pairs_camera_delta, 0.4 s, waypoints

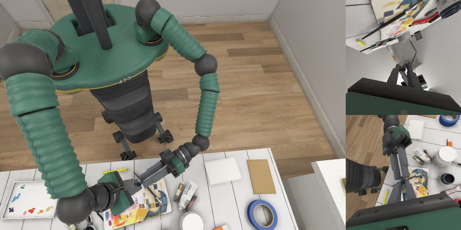R -131 250 620, 29 22 93, 57 74 -35, 15. L -104 238 640, -83 48 -29, 47 33 -82, 26. Base. Camera 1590, 3 -45 -89

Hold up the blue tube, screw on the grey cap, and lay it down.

R: position x=-2 y=+1 z=-1 grip=-2 | L: position x=+8 y=-5 z=+3 rotation rx=+0.0 ry=+0.0 rz=+0.0 grip=-1
